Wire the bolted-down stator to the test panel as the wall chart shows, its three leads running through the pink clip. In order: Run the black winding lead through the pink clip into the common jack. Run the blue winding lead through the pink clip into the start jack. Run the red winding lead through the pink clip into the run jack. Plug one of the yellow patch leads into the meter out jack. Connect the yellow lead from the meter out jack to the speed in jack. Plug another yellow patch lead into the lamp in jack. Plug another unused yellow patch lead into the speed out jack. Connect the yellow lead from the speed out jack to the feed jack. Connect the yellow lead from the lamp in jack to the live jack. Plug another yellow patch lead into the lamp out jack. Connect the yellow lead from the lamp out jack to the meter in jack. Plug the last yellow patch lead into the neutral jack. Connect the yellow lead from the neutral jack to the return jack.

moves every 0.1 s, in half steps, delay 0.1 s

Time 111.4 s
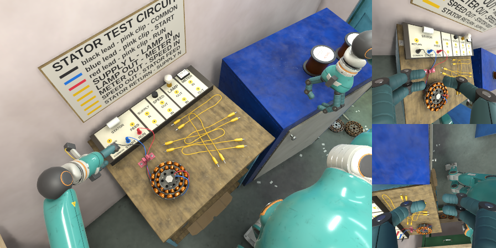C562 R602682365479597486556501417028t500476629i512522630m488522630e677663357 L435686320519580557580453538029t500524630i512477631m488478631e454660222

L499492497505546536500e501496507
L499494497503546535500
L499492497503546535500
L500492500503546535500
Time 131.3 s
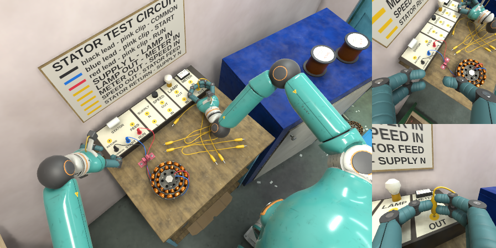C562 R504719413463504593593499537003t500489630i512509631m488510631e572662379 L435682319514586549594504467029t500524630i512477631m488478631e455658226

R503524499
R503530499
R503534499
R503528499t500520485i500483489
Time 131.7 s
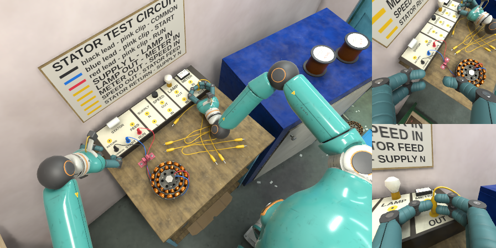C562 R504721413463504593593499537003t500489630i512509631m488510631e571664378 L435682319514586549594504467029t500524630i512477631m488478631e455658226

R503526499
R503518499
R503508499
R503502499
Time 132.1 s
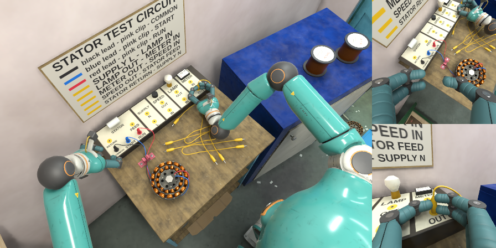C562 R504721413463503593593499537003t500489630i512509631m488510631e571664378 L435683319514586549594504467029t500524630i512477631m488478631e455658226

R502498501
hold
R502500501
hold
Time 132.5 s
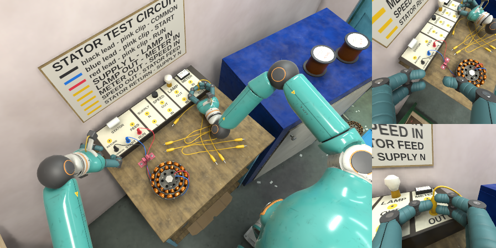C562 R504721413463505593593499537003t500489630i512509631m488509632e572663379 L435683319514586549594504467029t500524630i512477631m488478631e455658226

hold
R502502501
Rt500513490i500490492m500489492
Rt500499496i500503497m500502497
Rt500489500i500513499m500512499
Rt500487500i500514500m500514500
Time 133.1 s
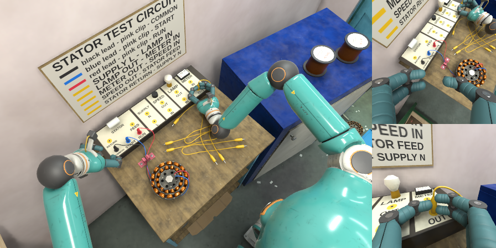C562 R504721413463505593593499537005t500488629i512510630m488510630e572663379 L435682319514586549594504467029t500524630i512477631m488478631e455658226

R501496498t500487501i500512501
R501488494t500494501m500505501
R504480487t500499500i500504500m500501500
R510472474i500503501
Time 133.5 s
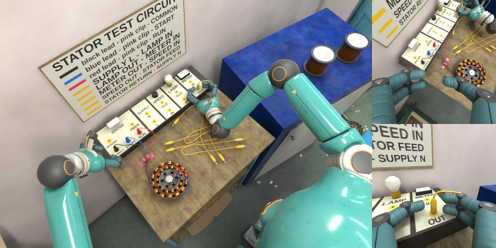C562 R505720412463505593593498537030t500475630i512522630m488523631e572662379 L435683319514586549594504467029t500524630i512477631m488478631e455658226

R515466460498500499500
R513460453492504498500i500500501
R508458455484512497500i500499500
R493466459471518495500i500498500
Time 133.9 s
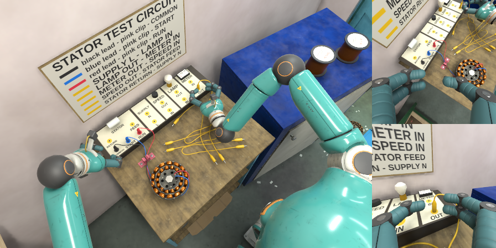C562 R507712403465509593594499535030t500476629i512524631m488522631e573656378 L435682319514586549594504467029t500524630i512477631m488478631e455658226

R478476458461524494500
R466484455455528496500
R460490450453530502500
R459494447452530504500
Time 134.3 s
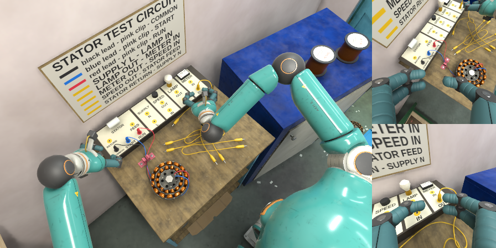C562 R503708394483538591598505517029t500476629i512522631m488522631e571651375 L435682319514586549594504467029t500524630i512477631m488478631e455658226

R459496447453532506500
R460498450455532510500
R463498453456532512500e465506472
R464500459456532512500
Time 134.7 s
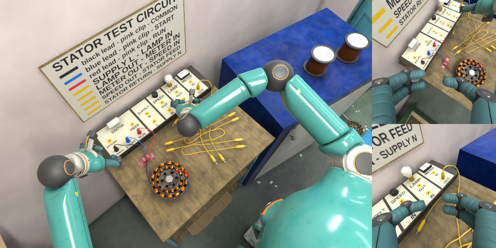C562 R494707382500567574599512490029t500476629i512522631m488522631e562652369 L435683319514586549594504467029t500524630i512477631m488478631e455658226

R467500462456532514500
R473504467456532514500
R476510471456532514500
R478516476456532512500
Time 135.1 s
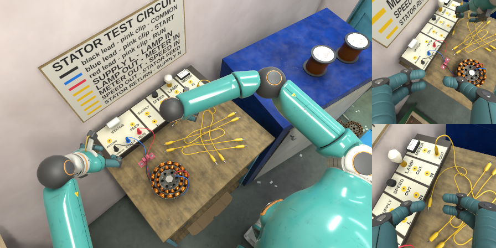C562 R488708373507588547591513462029t500476629i512522631m488522631e557655365 L435682319514586549594504467029t500524630i512477631m488478631e454659226

R481520480456532512500
R487526485457534511500
R491530491458532509500
R494536495465526508500
